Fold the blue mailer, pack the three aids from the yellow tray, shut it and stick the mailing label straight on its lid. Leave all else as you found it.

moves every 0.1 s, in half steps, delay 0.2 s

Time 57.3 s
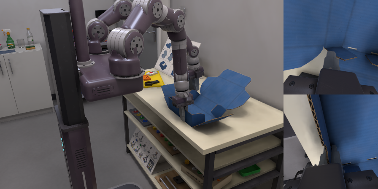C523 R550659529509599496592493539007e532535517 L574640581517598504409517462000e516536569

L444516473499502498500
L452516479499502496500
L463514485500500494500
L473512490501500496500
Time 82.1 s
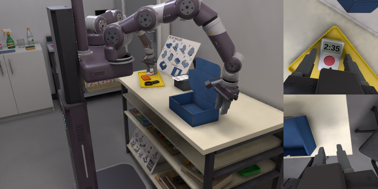C523 R583628490492598519537521409030e544520493 L515658716511599510569500428069e478555668

hold
hold
L497498499500500500497
hold
L498498501500500500497
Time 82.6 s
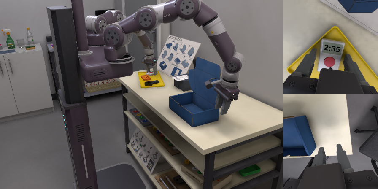C523 R583628490492598519537521409030e544520493 L516658716512599511569500428069e478556668

hold
L497498499500500500497
hold
L499498498500500500497
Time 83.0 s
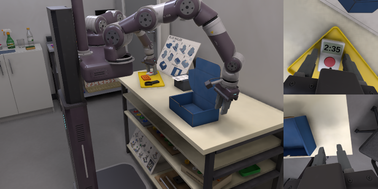C523 R583628490492598519537521409030e544520493 L515658716511599511569500428063e478556668

hold
L498498501500500500497
L498498501
L498498501500500500497
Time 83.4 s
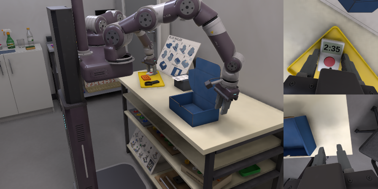C523 R583628490492598519537521409030e544520493 L516658716511599511569500428057e478556668

hold
L497498499502500499497
hold
L499496498
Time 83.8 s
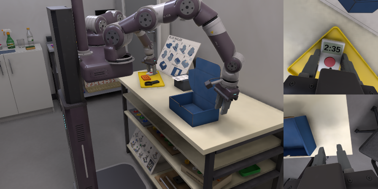C523 R583628490492598519537521409030e544520493 L516658716511599510569500428052e478556668

L499486498
L497470499
L497456499
L498448501
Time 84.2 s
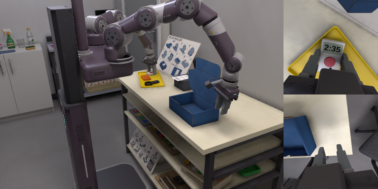C523 R583628490492598519537521409030e544520493 L516657716511599511569500428052e478555668

L498452501
L497462499
L497478499
hold
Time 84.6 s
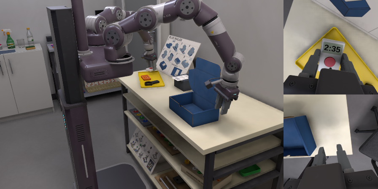C523 R583628490492598519537521409030e544520493 L515648716511599512569500428052e478546668

hold
hold
L505494471498504501500
L510490439498506501500
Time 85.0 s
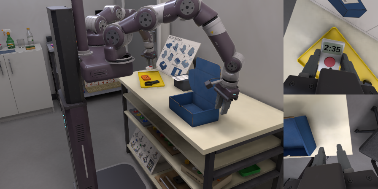C523 R583628490492598519537521409030e544520493 L515646716511599511569500428052e478543667

L516488407499508503500
L519486392497508503500
L520484383497510503500
L520486381497510503500
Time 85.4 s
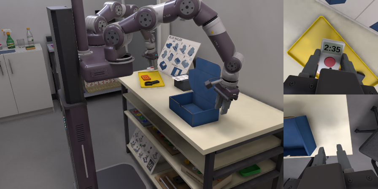C523 R583628490492598519537521409030e544520493 L518644702510599510566501425052e481537663

L521486380495510504500
L521486380495510504500
L520486383497510503500
L520486381497510503500
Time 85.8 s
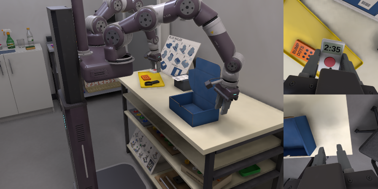C523 R583628490492598519537521409030e544520493 L522642678508599508560501420052e488527651

L521486380495510504500
L520488383495510504500
L520488383495510504500
L520486383497510503500
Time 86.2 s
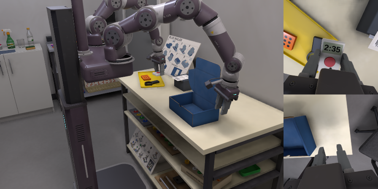C523 R583628490492598519537521409030e544520493 L527639653506600506554502416052e493521637

L520486381497510503500
L520486383494510502500
L520488383494510502500
L520486383497510503500
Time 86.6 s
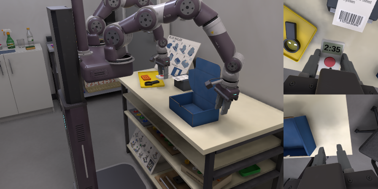C523 R583628490492598519537521409030e544520493 L531637628503600504548502412052e498517621

L522486382497510503500
L524488381497510503500
L530490386496508501500
L537492387497506499500
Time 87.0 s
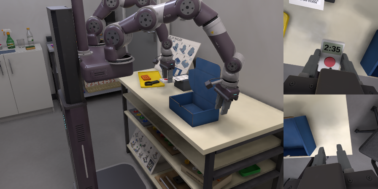C523 R583628490492598519537521409030e544519494 L535634604501600502542502409052e500516605

L546494390499504496500
L553496392501502496500
L558498393500500494500
L558502399499500492500
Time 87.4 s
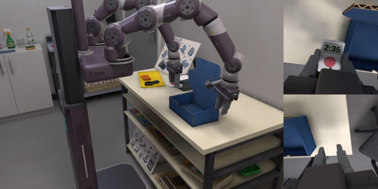C523 R583628490492598519537521409030e544519494 L544633580502600502538501408052e502519590

L552526418501500491500
L544552444503500490500
L532576476502500489500
L522584496500500489500
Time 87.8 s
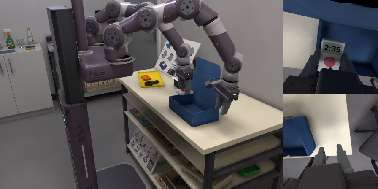C523 R583628490492598519537521409030e544519494 L555637561506600504538501408052e504530578

L515574505499500492500
L508560506500500494500
L503542503
L501530502
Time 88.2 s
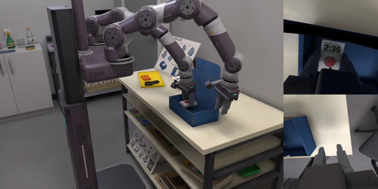C523 R583628490492598519537521409030e544519494 L560653560511599505538500408052e506547576

L499514503
hold
hold
L498502501500500500506
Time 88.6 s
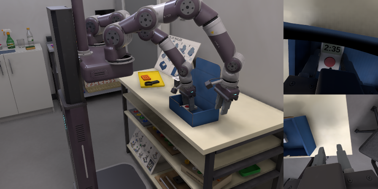C523 R583628490492598519537521409030e544519494 L560659560513599505538500408052e506554576

hold
hold
L498496501
L498492501
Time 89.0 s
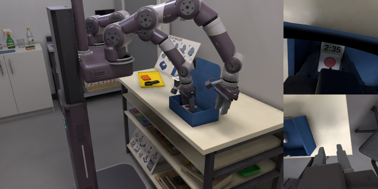C523 R583628490492598519537521409030e544519494 L560659560512599505538500408058e506554576

L498468501
L496438501
L494408500
L491394505
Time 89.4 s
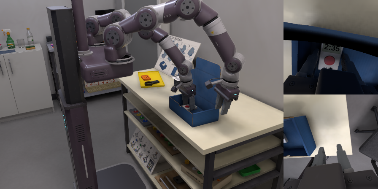C523 R583628490492598519537521409030e544519494 L560655560513599505538500408058e506552576

L475408532499500504500
L457436564497500510500
L444466588496500512500
L438484600496498512500
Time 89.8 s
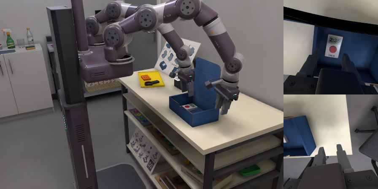C523 R583628490492598519537521409030e544519494 L557636564512599504538500407058e504532578

L437496605496494512500
L438498607496490512500
L441502610497480510500
L447504608500470506500
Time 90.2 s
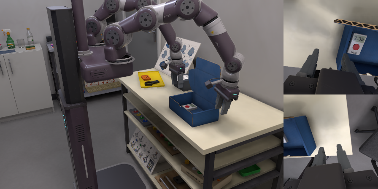C523 R583628490492598519537521409030e544519494 L545634585504600501540499409058e502521590

L450506611501462504500
L451508613501456502500
L453508614500454500500
L453508614500454500500
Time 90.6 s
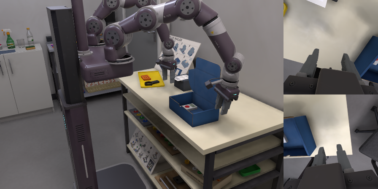C523 R583628490492598519537521409030e544519494 L535635607500600500560500420058e501517605

L455508613503454501500
L453510614503452501500
L453510614503452501500
L453510612500454500500
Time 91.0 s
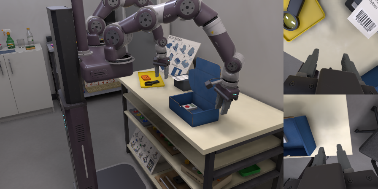C523 R583628490492598519537521409030e544520493 L527637631500600500583500444058e497516621

L453508614500454500500
L453508614503454501500
L453510614503452501500
L455510613502454499500
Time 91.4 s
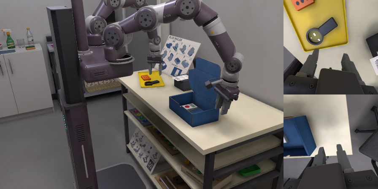C523 R583628490492598519537521409030e544520493 L518639654500600499597499474058e492518637

L455508613502454499500
L456508611503454501500
L462508596503460501500
L469506575503470501500
